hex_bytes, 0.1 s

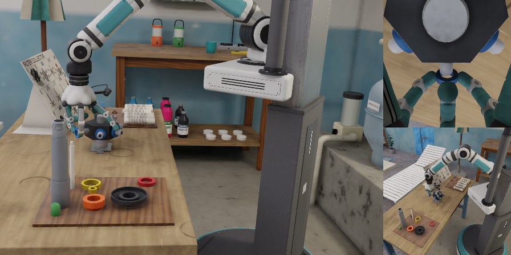R -333 417 1376, 0 100 0, -28 0 -96, 92, tips 0 -119 127, 110 -36 130, 14 18 147, 13 -17 93, -21 -8 147. Base. Camera 482, 2 27 96, 100 -6 0

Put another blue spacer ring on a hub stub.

82C7C67FD80180280E823800800800800800800800800800800800800800800800800800800
